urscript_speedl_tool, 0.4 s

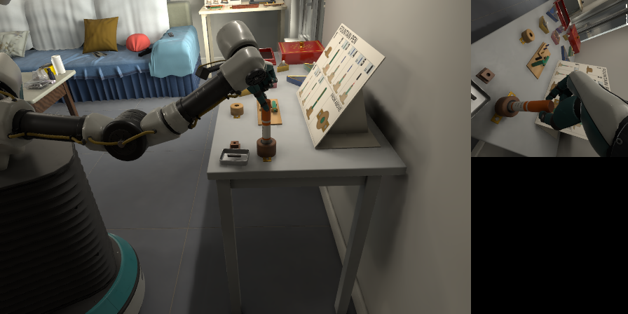R 60 345 769, 40 92 0, 3 -2 100, 12, tips 16 28 125, 15 65 126, 7 45 62, -10 43 56, -22 41 51. Base. Camera 506, -3 56 83, 100 6 0

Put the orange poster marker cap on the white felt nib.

speedl(in_tool([-0.007, -0.001, -0.059, 0.00, 0.00, 0.00]), a=5)
rq_move(133)
set_thumb([-0.003, -0.058, -0.001])
set_index([0.000, 0.060, -0.001])
set_middle([-0.002, -0.003, 0.021])
set_ring([0.001, -0.005, 0.016])
set_little([-0.001, -0.006, 0.013])
set_base([0.000, 0.000, 0.000])
